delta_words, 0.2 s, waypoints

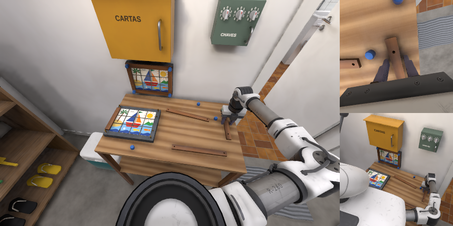R 337 613 453, 1 100 1, 99 -1 -13, 38. Base. Camera 631, 0 76 65, 100 0 0

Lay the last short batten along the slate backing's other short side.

R down 3
